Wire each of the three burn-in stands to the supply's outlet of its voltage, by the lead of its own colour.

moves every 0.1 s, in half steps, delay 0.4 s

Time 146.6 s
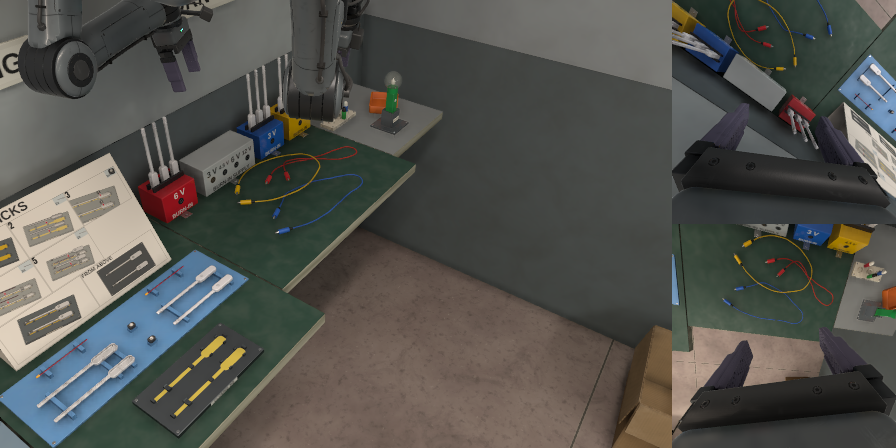C540 R501642558490598517525486596094e492603462 L415647559516599500487502401094e385601475

hold
B500499501
B499498504
B498496509
B497494513
B496492517
B495490521
B494488525
B493486529
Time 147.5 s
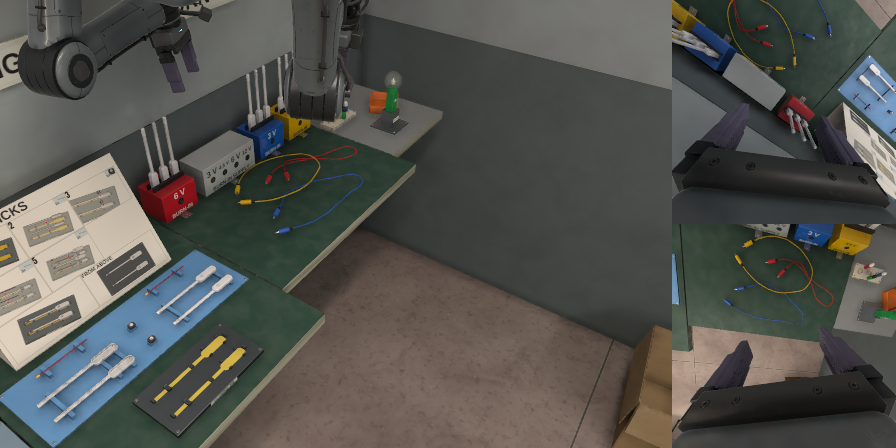C540 R501642558490598516524486596094e493603462 L414647558516599500489502401094e386601473

B492484533
B492482537
B491480541
B490478545
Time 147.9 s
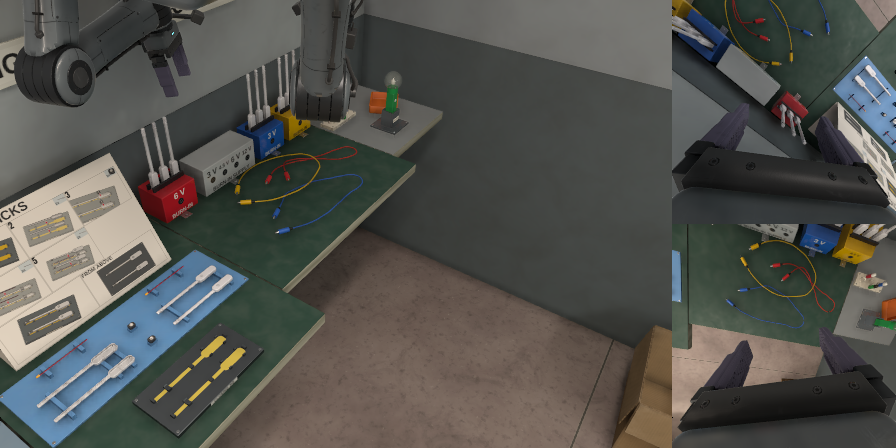C540 R497642558489598516518486598094e495603462 L411647552516599501495502400094e388601465

B489477549
B489475552
B488473555
B487472558
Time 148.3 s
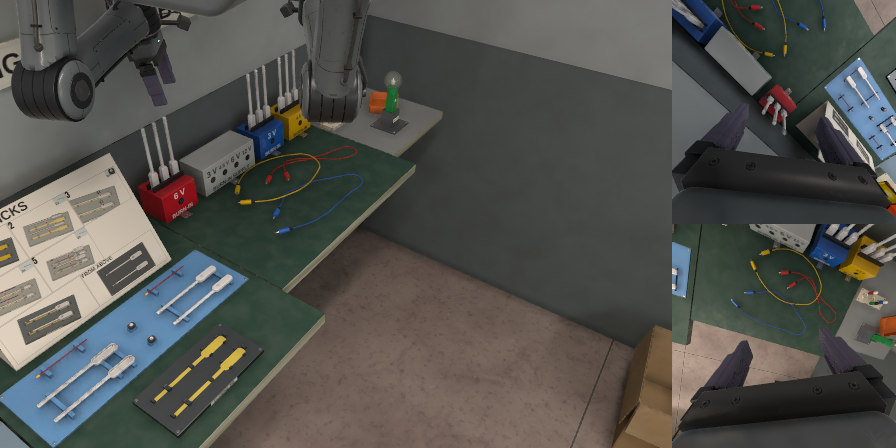C540 R490642556487598514506486599094e500603461 L405646541516599503506502400094e392601452

B487470561
B486469564
B486467567
B485466569
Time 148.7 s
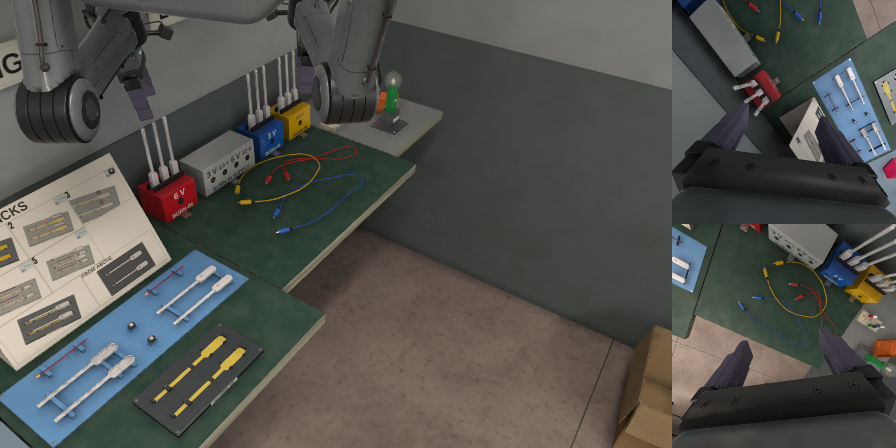C540 R482642553485598512491486599094e506603460 L400646524515599506522502403094e401601435

B485465571
B485464573
B484463576
B484462578
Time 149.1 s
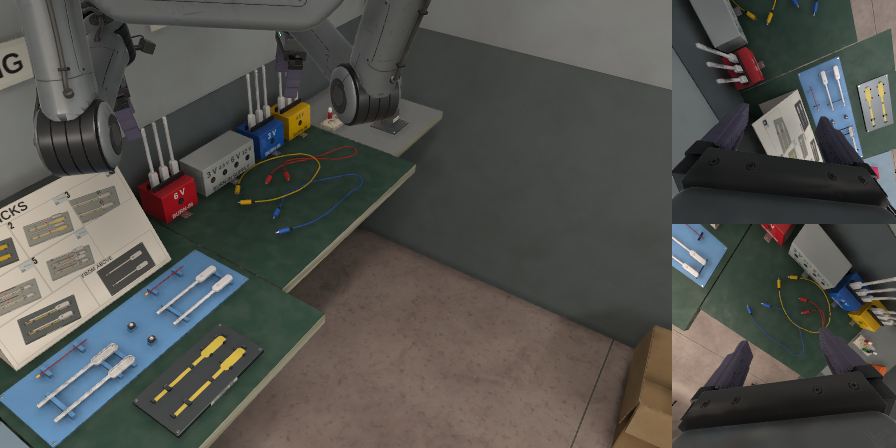C540 R471642547483598509471487595094e514603461 L397647503514599509541502409094e416601415

B484461579
B483460581
B483460583
B483460583
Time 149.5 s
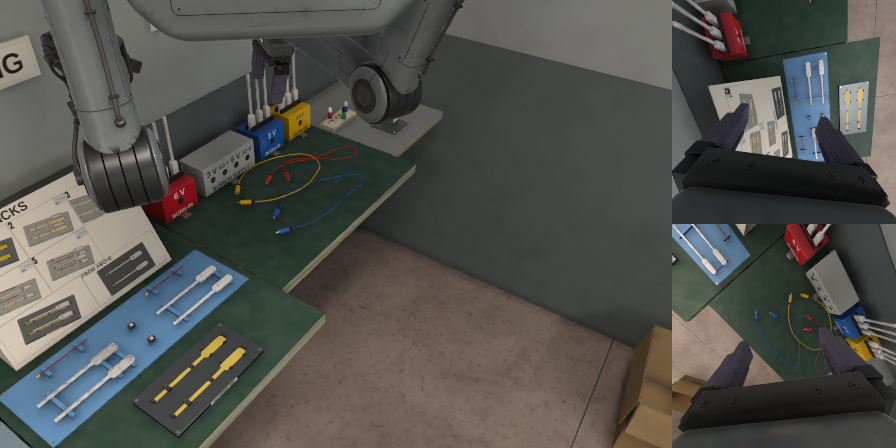C540 R462642538481598505450486586094e522603463 L399646478511599512561502421094e438601397

B483459584
B482458585
B482458585
B483458585
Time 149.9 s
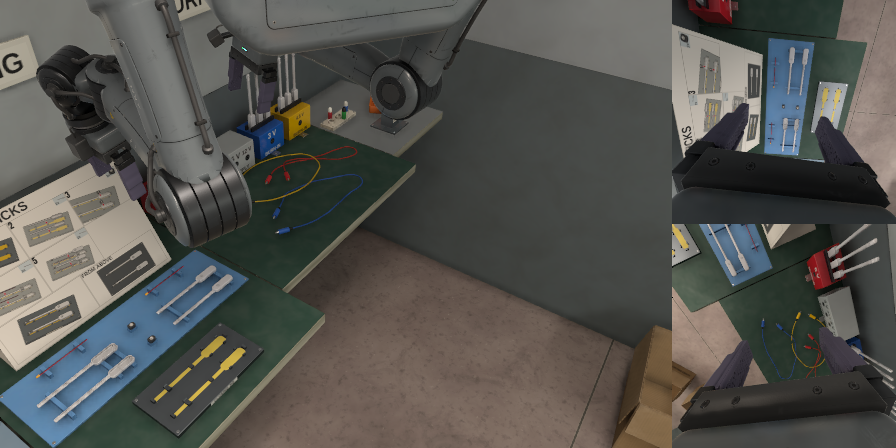C540 R454642525481598500431487571094e531603469 L408647452508599514579502438094e466601383

B483458586
B483458585
B482458585
B483459584
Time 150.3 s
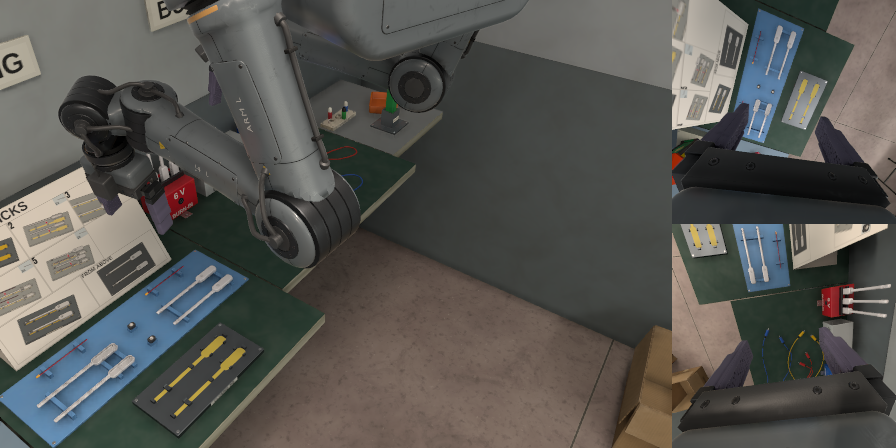C540 R449642511482598495415487550094e538603476 L424647428504599516592502461094e498601376

B483460583
B483460582
B483460581
B484461579
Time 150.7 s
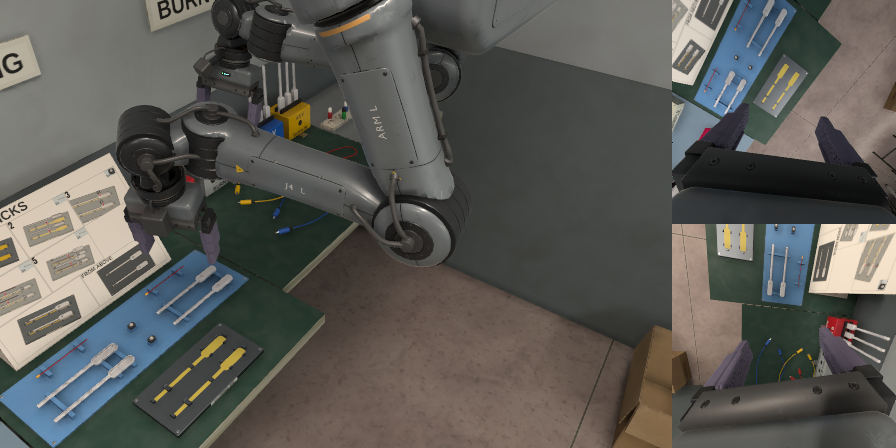C540 R448642495484598490404487526094e543603485 L446647409500599516599502486094e530601379

B484462578
B484463576
B484464574
B485465572
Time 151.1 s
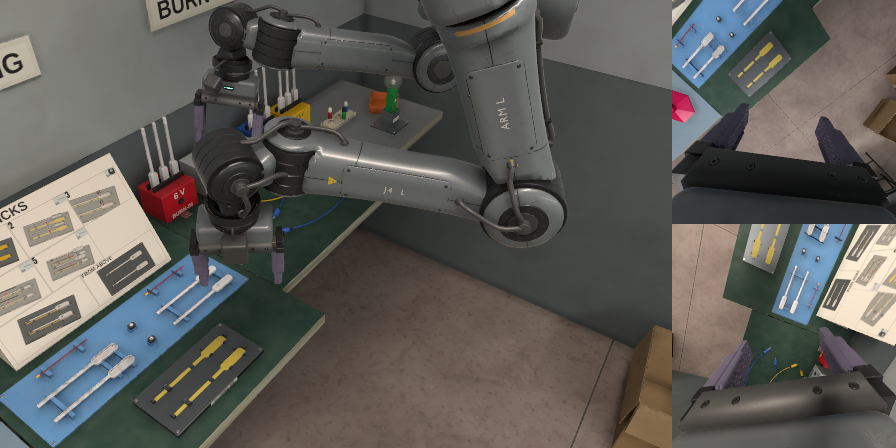C540 R451642480487598486401487501094e546603495 L471647396496599516599502512094e560601389

B486466569
B486467566
B486469564
B487471561
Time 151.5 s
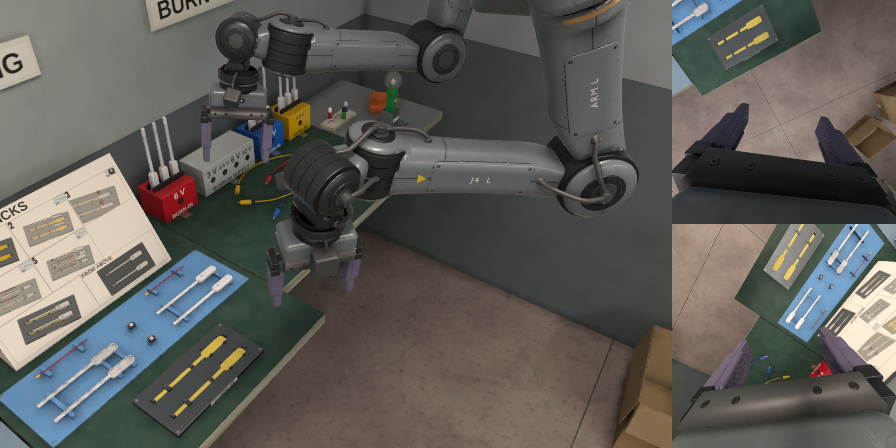C540 R457642468490598484404487477094e546603505 L496647391492599514594502535094e585601405

B487472558
B488473555
B489475552
B489477548
